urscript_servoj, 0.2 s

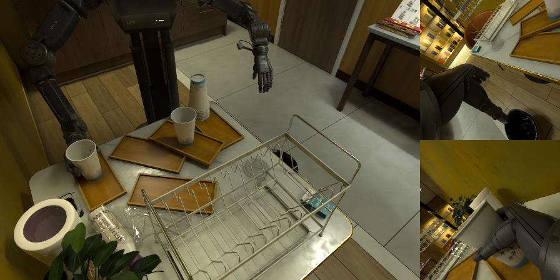R joints 51 45 -96 69 101 45 69, 638 -250 842, 65 76 0, 76 -65 0, 79, tips 13 -8 104, 18 84 105, 3 84 106, -11 84 102, -23 81 89. L joints -33 53 31 124 53 -64 12, 383 419 882, 0 0 -100, -100 0 0, 81, tips 13 10 103, 18 -89 104, 3 -89 105, -11 -90 102, -24 -88 86. Torso joints 720. Base. Camera 1270 38 1509, -69 14 -71, 20 98 0
servoj([0.8835, 0.7901, -1.6743, 1.1972, 1.7543, 0.7792, 1.2104]) # right
rq_move(4) # right
set_thumb([0.013, -0.008, 0.104]) # right
set_index([0.018, 0.084, 0.105]) # right
set_middle([0.003, 0.084, 0.106]) # right
set_ring([-0.011, 0.084, 0.102]) # right
set_little([-0.023, 0.081, 0.089]) # right
servoj([-0.5763, 0.9229, 0.5396, 2.1693, 0.9220, -1.1215, 0.2155]) # left
rq_move(0) # left
set_thumb([0.013, 0.010, 0.103]) # left
set_index([0.018, -0.089, 0.104]) # left
set_middle([0.003, -0.089, 0.105]) # left
set_ring([-0.011, -0.090, 0.102]) # left
set_little([-0.024, -0.088, 0.086]) # left
set_torso([0.720])
set_base([0.000, 0.000, 0.0000])

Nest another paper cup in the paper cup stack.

servoj([0.8822, 0.7878, -1.6744, 1.1949, 1.7539, 0.7804, 1.2107]) # right
rq_move(11) # right
set_thumb([0.013, -0.009, 0.104]) # right
set_index([0.018, 0.083, 0.106]) # right
set_middle([0.003, 0.087, 0.106]) # right
set_ring([-0.011, 0.082, 0.102]) # right
set_little([-0.023, 0.082, 0.089]) # right
